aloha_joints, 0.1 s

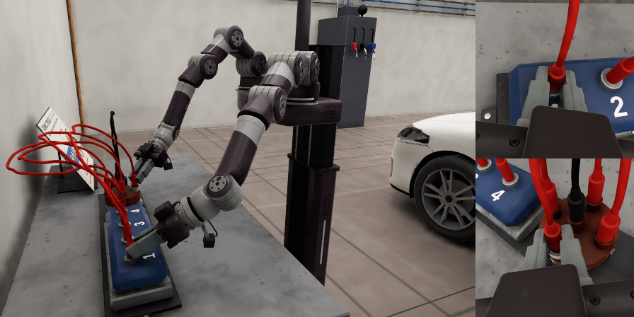R joints -21 53 63 35 142 35 -160, 584 92 127, 61 61 -51, 71 -71 0, 16. L joints 42 90 16 25 83 46 -120, 633 493 114, 82 -22 -54, -27 -96 -1, 16. Torso joints 867. Base. Camera 686 1167 510, -37 -88 -29, -92 38 2
[0.734, 1.577, 0.285, 0.442, 1.448, 0.794, -2.101, 0.17, -0.358, 0.930, 1.103, 0.614, 2.470, 0.608, -2.789, 0.17, 0.867, 0.000, 0.000, 0.000]

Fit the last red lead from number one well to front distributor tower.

[0.732, 1.567, 0.294, 0.446, 1.454, 0.786, -2.108, 0.33, -0.359, 0.931, 1.101, 0.613, 2.470, 0.607, -2.788, 0.33, 0.867, 0.000, 0.000, 0.000]
